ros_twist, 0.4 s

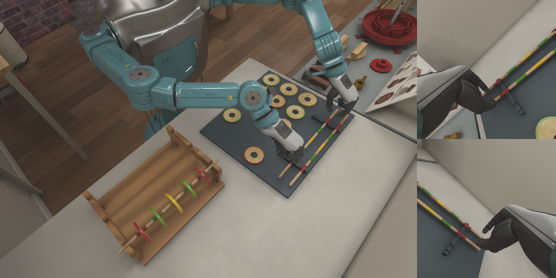R 749 -10 91, 16 2 -99, 98 13 16, 8, tips 15 30 125, 15 63 126, 6 43 74. L 721 263 54, 0 0 -100, -99 -14 0, 8, tips 16 -31 124, 16 -63 125, 6 -44 75. Base. Camera 921 -379 742, -47 30 -83, 62 78 -7

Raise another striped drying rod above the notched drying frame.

right_twist: {linear: {x: 0.005, y: 0.032, z: -0.079}, angular: {x: 0.00, y: -0.02, z: 0.00}}
right_gripper: {position: 0.008}
right_thumb: {thumb_x: 0.000, thumb_y: 0.000, thumb_z: 0.000}
right_index: {index_x: 0.000, index_y: 0.000, index_z: 0.000}
right_middle: {middle_x: 0.000, middle_y: 0.000, middle_z: 0.000}
left_twist: {linear: {x: 0.000, y: 0.000, z: 0.000}, angular: {x: 0.00, y: 0.00, z: 0.00}}
left_gripper: {position: 0.008}
left_thumb: {thumb_x: 0.000, thumb_y: 0.000, thumb_z: 0.000}
left_index: {index_x: 0.000, index_y: 0.000, index_z: 0.000}
left_middle: {middle_x: 0.000, middle_y: 0.000, middle_z: 0.000}
cmd_vel: {linear: {x: 0.000, y: 0.000}, angular: {z: 0.000}}
